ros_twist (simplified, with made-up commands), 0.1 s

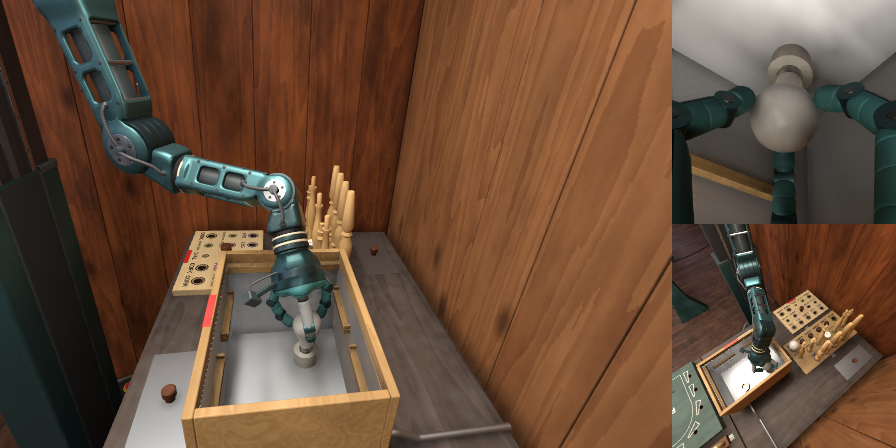R 470 -170 105, 19 4 -98, -15 99 1, 52, tips 0 -33 152, 30 17 152, -30 17 152. Base. Camera 436 -673 557, 13 89 -44, 99 -10 8

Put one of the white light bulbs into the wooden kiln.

twist: {linear: {x: -0.012, y: 0.000, z: 0.076}, angular: {x: 0.00, y: 0.00, z: 0.00}}
gripper: {position: 0.056}
thumb: {thumb_x: 0.000, thumb_y: 0.000, thumb_z: 0.000}
index: {index_x: 0.010, index_y: 0.003, index_z: 0.001}
middle: {middle_x: -0.009, middle_y: 0.002, middle_z: 0.001}
cmd_vel: {linear: {x: 0.000, y: 0.000}, angular: {z: 0.00}}
